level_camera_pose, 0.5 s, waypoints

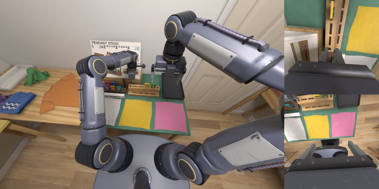R 110 337 316, 0 100 0, 100 0 -9, 110. L -74 598 573, 0 100 0, -9 0 -100, 24. Base. Head 5 55. Camera 758, 0 82 57, 100 0 0
R527584329500600500600500491110 L481649393500600500491500400024 B500500500 E500500

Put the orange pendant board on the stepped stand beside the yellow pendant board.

L433652393500600500491500400024
